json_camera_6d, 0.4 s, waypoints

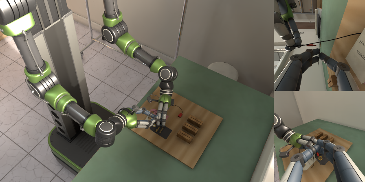R 70 112 1076, 90 4 43, 25 76 -60, 0, tips 0 -4 145, 12 2 147, -12 1 147. L 106 145 1134, -20 83 -52, 10 55 83, 0, tips 0 6 145, 12 -7 146, -12 -7 146. Base. Camera 1865, 1 -63 -78
{"right": {"position": [0.070, 0.112, 1.076], "rotation": [0.351, -0.653, -0.671, 0.252, 0.756, -0.604], "gripper": 0.000, "thumb": [0.000, -0.004, 0.145], "index": [0.012, 0.002, 0.147], "middle": [-0.012, 0.001, 0.147]}, "left": {"position": [0.106, 0.145, 1.134], "rotation": [-0.974, -0.116, 0.197, 0.102, 0.547, 0.831], "gripper": 0.000, "thumb": [0.000, 0.006, 0.145], "index": [0.012, -0.007, 0.146], "middle": [-0.012, -0.007, 0.146]}, "base": [0.000, 0.000, 0.000]}

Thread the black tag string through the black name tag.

{"right": {"position": [0.070, 0.112, 1.076], "rotation": [0.354, -0.651, -0.672, 0.253, 0.758, -0.601], "gripper": 0.000, "thumb": [0.000, 0.009, 0.138], "index": [0.012, -0.010, 0.141], "middle": [-0.012, -0.010, 0.141]}, "left": {"position": [0.108, 0.138, 1.132], "rotation": [-0.974, -0.116, 0.196, 0.102, 0.545, 0.832], "gripper": 0.001, "thumb": [0.000, -0.005, 0.139], "index": [0.012, 0.003, 0.142], "middle": [-0.012, 0.001, 0.142]}, "base": [0.000, 0.000, 0.000]}
